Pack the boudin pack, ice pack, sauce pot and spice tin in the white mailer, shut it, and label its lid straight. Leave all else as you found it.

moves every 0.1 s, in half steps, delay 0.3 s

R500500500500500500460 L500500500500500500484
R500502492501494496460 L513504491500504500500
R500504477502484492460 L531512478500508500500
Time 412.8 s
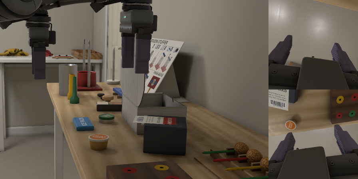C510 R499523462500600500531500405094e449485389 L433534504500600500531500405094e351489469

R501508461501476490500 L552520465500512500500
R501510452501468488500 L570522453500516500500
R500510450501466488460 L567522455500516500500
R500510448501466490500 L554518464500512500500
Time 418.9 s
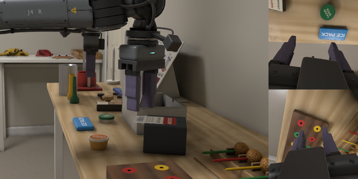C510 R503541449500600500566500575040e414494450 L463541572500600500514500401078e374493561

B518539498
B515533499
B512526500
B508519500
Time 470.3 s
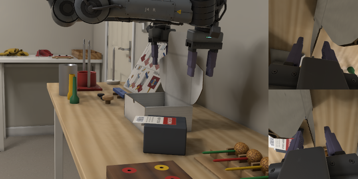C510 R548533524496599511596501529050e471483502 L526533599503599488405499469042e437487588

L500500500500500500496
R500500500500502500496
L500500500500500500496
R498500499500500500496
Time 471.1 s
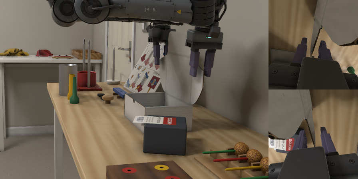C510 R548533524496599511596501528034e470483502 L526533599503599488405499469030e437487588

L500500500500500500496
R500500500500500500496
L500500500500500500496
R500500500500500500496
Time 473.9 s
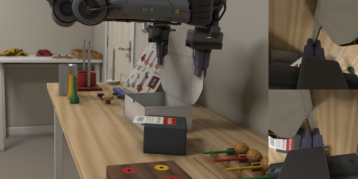C510 R548533524496599511596501528006e468484501 L526533599503599488405499469006e437487588

Re489508487
Re491506487
Re491506487
R494500498501508498500 L494500498500490500500
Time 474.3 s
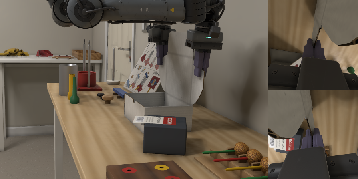C510 R548533524496599511596501528006e465487499 L526533599503599488405499469006e437487588

R488500499501520496500 L489500495501480498500
R484500498501528496500 L485500494501472496500
R482500499503532497500 L484500491502468494500
R480502498504534495500 L482500491502466494500
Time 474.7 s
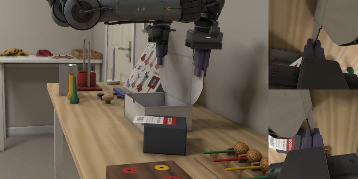C510 R548533524497599512597500526006e463488496 L525533599504599488406499466006e436487588

R479502500504536495500 L482502489500466494500
R479502502504536495500 L483502487500466494500
R479502502503534497500 L485502487500466494500
R480504505503534497500 L485502485500466494500
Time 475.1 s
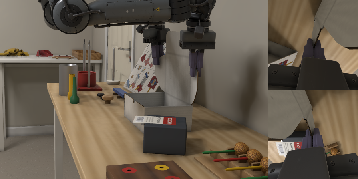C510 R544533523503599514600496502006e455491494 L522533597510599491416503445006e428490587

R479504507504534495500 L485502485498466493500
R479504507505534495500 L486504484497466495500
R479504508505534495500 L488504482497466495500
R481504509505534495500 L490504483498466493500
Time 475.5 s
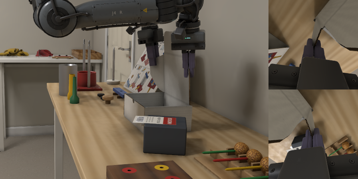C510 R540533523511598514597493475006e448493490 L518534595517598494434507425006e420493588

R481506509507534498500 L488504482498466493500
R483506510507534498500 L490506483496466493500
R483506510507534496500 L492506483496466493500
R483508510507534496500 L491506481496466493500
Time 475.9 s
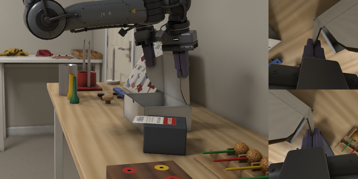C510 R535534524519597514586491450006e442495484 L515534592523597498456509410006e413495592

R484508512507534496500 L493506481496466493500
R486508513507534498500 L495506482496468493500
R486508513507534498500 L496506484496468493500
R486508513509534496500 L496506484493466494500
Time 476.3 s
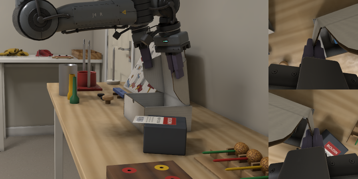C510 R532535526525596514570492429006e438496478 L513535589529596502482508402006e408495597

R488508513509534496500 L499506483493466494500
R488508513509534498500 L499506483494468492500
R490508514509532498500 L500508485495468488500
R487512511510528493500e498500485 L496512484496472484500
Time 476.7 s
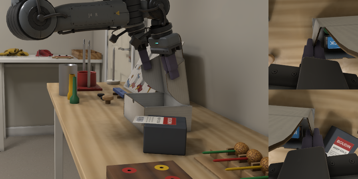C510 R528536529532594512545496411006e438495470 L512536584533594507512503401006e407495605

R483518508511524484500e483500480 L491516487499478481500
R480524503513516477500e462498474 L486522490503484476500
R480528498511508470500e444496469 L484526491504492470500
R480532496509504467500e442492471 L483530493507498467500
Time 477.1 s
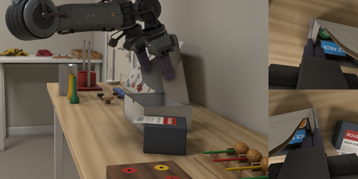C510 R526537531538592511525501403006e439495467 L511537581539591512532498405006e408494610

R482534497509500467500e448490471 L483532495509500467500
R487534496510500465500e456490471 L486532498510500465500
R487534496510500465500 L486532498510500465500
R486534498510498465500 L488532499511500468500
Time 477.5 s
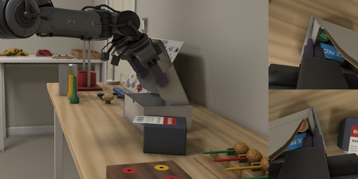C510 R521543531560578516518506402006e426494459 L507543579560578519538493408006e408490623

R490534499509498467506 L490530497511500468500
R492532500508500471500 L495526496508500471500
R494526500507500477500 L495522496507500477516
R496516501503500488500 L497512497504500487500
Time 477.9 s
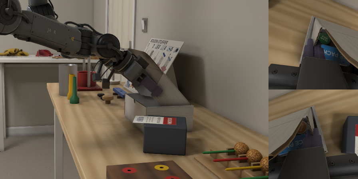C510 R519549530577561521520509402003e421492455 L504549579575561524536491407006e406491620

R498508501501500498506
L500500500
L500500500500500500500
hold
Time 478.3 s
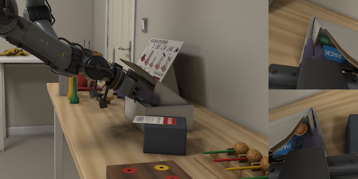C510 R518554529586545524522510403002e419492456 L503554578585546527535490407006e404493615

R498504499499500502506
hold
hold
R498504501499500502490 L475488493
L451472488
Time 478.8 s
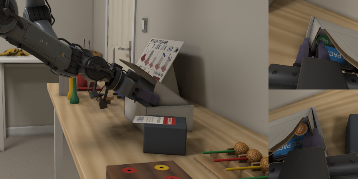C510 R518554529586544524522510403002e419492456 L503554578585546527535490407022e404493615

L442460498498506506500e470490539
L453452518496510513500e473478571
L481452544494514521500e485460598
L507454556491520524500e497442618
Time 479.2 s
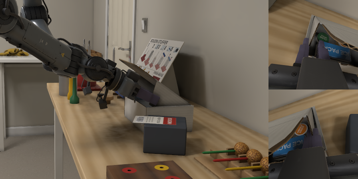C510 R517554529586544525522510403002e419492456 L494548576585547525533490406022e399492619

L526458555491522524500e508432617
L532466542491522524540e520426604
L538474526491520523540e525436578
L544484513492518521540e524456546
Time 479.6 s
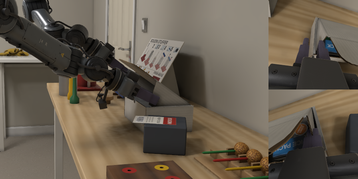C510 R517554529586544524522511403002e419492456 L493539586578561512524489404022e397484636

L547490503493518519540e527478520
L554496495492520521540e541496501
L561500484490520520540e559510484
L563504475488522521536e573514469
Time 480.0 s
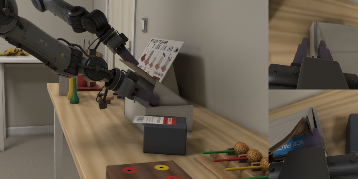C510 R517554530586544524522511403002e419492456 L504534590567574496510486402042e404471654

L561510461485526523500e584514460
L556518450483526522500e590510453
L550524442484526520500
L545526438482528518500
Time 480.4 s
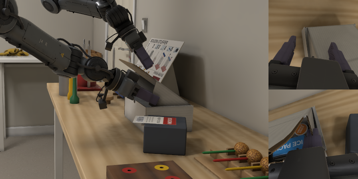C510 R517554530586544524522511403002e419492456 L517535584553582478496477403092e419473648

L543528435482528518500
L543528435484526518500
L543528435484526518500
L536536440487522515500
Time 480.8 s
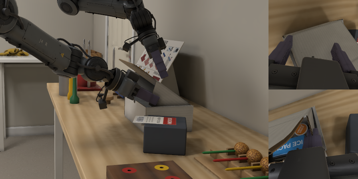C510 R517554530586544524522510403002e419492456 L527540573537584460482464408092e434474639

L528550446491512508500
L516554459497504503500
R500502500499500504538 L510546474
L506528487502500501500
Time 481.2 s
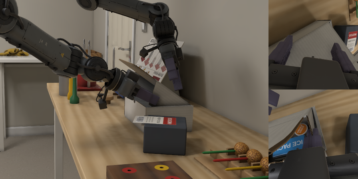C510 R517554530586544524522510403002e419492456 L536547558518582446471452417092e455469621

hold
R500504500
hold
hold
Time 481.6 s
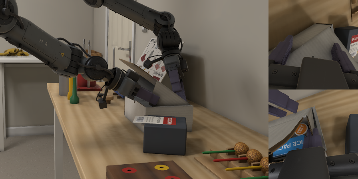C510 R517554530586545524522510403004e419492456 L538555552517582445471451418093e462467608

hold
hold
hold
R487492496
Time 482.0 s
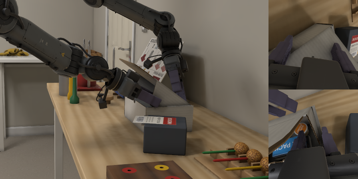C510 R517554530586546524522510403040e419492456 L538555553517582445471451418093e461467609

R465482490
R443472490498500501500 L498502499
R429462492496500505460
R422456505494498513500
R421452521490496520500
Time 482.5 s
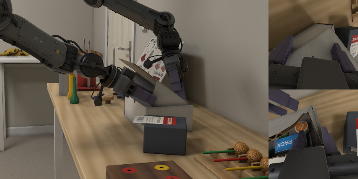C510 R512551528586546524522510403040e417491454 L538555553517582445471451418093e461467609

R433448537487494523500
R447446545487494525500
R467446551487494525500e479510573
R485448554487494525500e493516598
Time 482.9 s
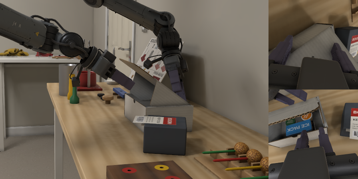C510 R493539532577559523524506403012e403486452 L538555553517582445471451418093e461467609

R498454551487494523500e500512608
R502462544490496520500
R502474530494496513500
R501490513
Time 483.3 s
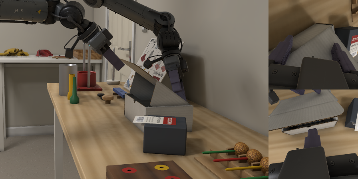C510 R489529542565573520527502404000e400488465 L538555553517582445471451418093e461467609

hold
hold
R502502501
R513506504
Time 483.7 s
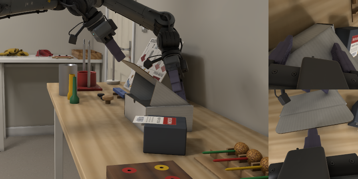C510 R489524547559579518530500404000e401489480 L538555553517582445471451418093e461467609

R521512506
R510520503501500498500
R494526498502498494500
R493532496502500492500
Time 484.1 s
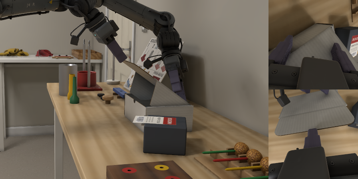C510 R492526548559579518529500404000e403489481 L538555553517582445471451418093e461467609

R499532498502500492500
R502534501502500492500
R508536500503500490500
R513538504503500488500 L495502496499496504500
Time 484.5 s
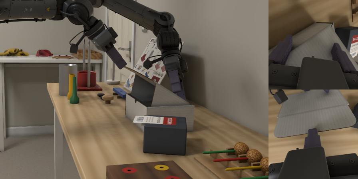C510 R490532548562576520530500405000e402489475 L538555553517582445471451418093e462467608

R522540504504500487500 L495500495498494508500
R527542506504500485500 L493502494498494508500
R527540506504500485500 L493504494498496506500
R527538506503500488500 L493504496501496504500
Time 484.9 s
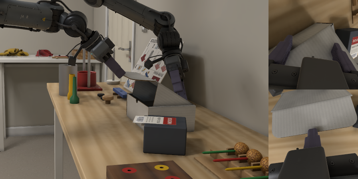C510 R490539548567572521529500404000e402489471 L539555553518582445472451417094e462467608

R529536506
R535532508501500496500
R537528510 L493504496499500502500
R537522510
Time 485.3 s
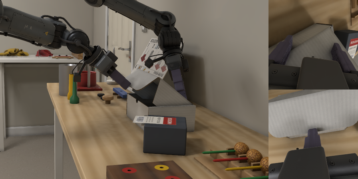C510 R495548549572565522530500404000e406491469 L540554553518582445476450417093e462466608

R533516509
R519510506 L491506495502506499500
R506508502 L488506497504512495500
L486506498502514492500
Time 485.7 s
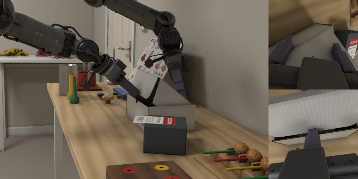C510 R504553552573564522529500404000e413493473 L539554553518582445476449417093e462467608

R500504500 L485508500502516492500
L485508500505516491500
L485510502505516491500
L487508502
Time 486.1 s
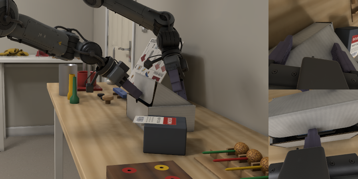C510 R504555552573564523530500404000e414493474 L538555553518581445467452419093e461467609

hold
L492506500502502501500
hold
hold
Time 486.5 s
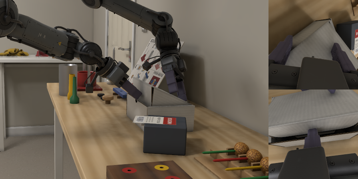C510 R504555552573565523530500404000e414493474 L537555553518582445458456421093e460468611

R481480493
R463464485498498499540 L494508500502504501500
R459468469487496496540e478492469 L492512498504510495500
R468478458476494491540e485494471 L495516496505518489500
R480490453470492489540 L497522495506524485500
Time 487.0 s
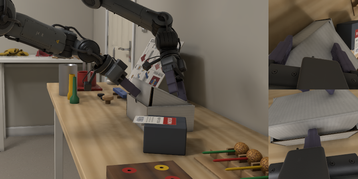C510 R501552551573564523530500405000e412493473 L537555553518582445458456421093e460468611

R490498454468490489540 L502522494507526483500
R498500456468490489529 L504518495506524485500
R498500458468492489500 L503510497506518487500
R498500456468492489500 L502482501504510493500
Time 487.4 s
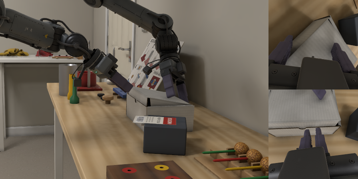C510 R496548541576563515534480408021e408491467 L537558552517582445444462427093e461467609

R496500455466490488500 L499456504505502497460
R498500456466490488500 L498444506510490503460
R498502458468492489500 L493448510517480507460
R496500455468492489500 L488460511521476508500e491498531
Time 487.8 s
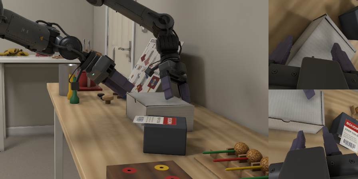C510 R495548531581559505538455419042e409491463 L537557551516582445434468432092e463466608

R498498456468492489500 L488470513520476510460
R498500456468492489500 L490474514520476510470
R498500458467490491500e494496486 L488474513520474510500
R498500458467490491500e485494487 L486474513520474510500
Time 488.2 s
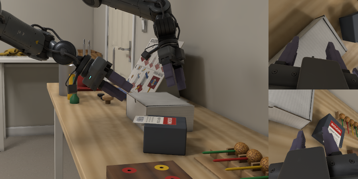C510 R495548522586551497538433437042e409490459 L535546554519589460446475419058e459466617

R498498458468492489500e489494488 L488474513522476510500
R498498458468492489500e487492488 L488472513522476510500
R499498458468490489500e482490491 L488474513521476508500
R498498458468490489500e480490490 L488478511519478507500
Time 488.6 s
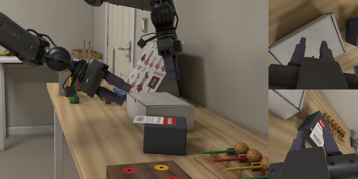C510 R494548511591541491535415462042e407489455 L532540557518596480467487406035e461465616

R497500460470492489500e482490491 L491482510515482506500
R498500464474492490500e490492491 L496490505
R497498474477494491500e491494493 L498498501503498503500
R498500485e492498498
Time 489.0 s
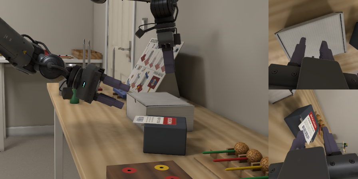C510 R494547502594532489530406483042e404487453 L530535559515599495482498402035e464463612

Re496498501 L500500500500500500500
R500500500500500500500
hold
hold
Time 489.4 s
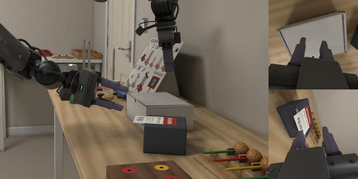C510 R494547497596526489526403497042e402486452 L529534560514599498485500401035e465462610

hold
R504518499
R511538499
R515542498
R520538497
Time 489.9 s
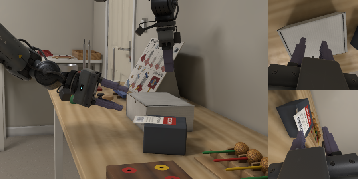C510 R494548497596526489526403497042e402486452 L529534560514599498485500401035e465462610

R526528497
R530516498500500500496
R530510496
R528508496
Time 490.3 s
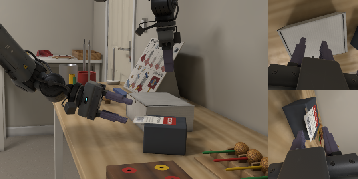C510 R497556497596526489526403497042e405488456 L529534560514599498485500401035e465462610

R516504496
R504502499
hold
R500500500500500500496
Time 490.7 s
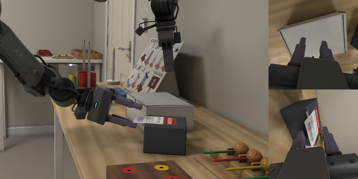C510 R504559496596526489525403497042e409490458 L529534560514599498485500401035e465462610

hold
R500500500500500500496
hold
R500500500500500500496
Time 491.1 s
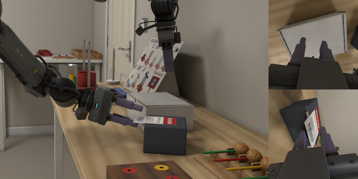C510 R504559496596526489526403497034e410490458 L529534560514599498485500401035e465462610

hold
R500500500500500500496
hold
R500500500500500500496
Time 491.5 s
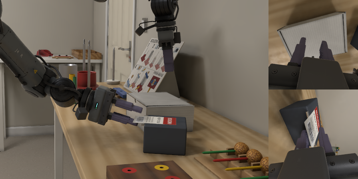C510 R504559496596526489526403497026e410490458 L529534560514599498485500401035e465462610

hold
R500500500500500500496
hold
R500500500500500500496
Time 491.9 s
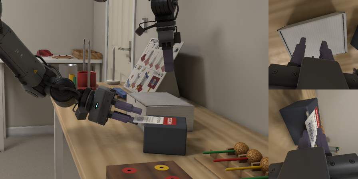C510 R504559496596526489526403497018e410490458 L529534560514599498485500401035e465462610

hold
R500500500500500500497
hold
R500500500500500500497
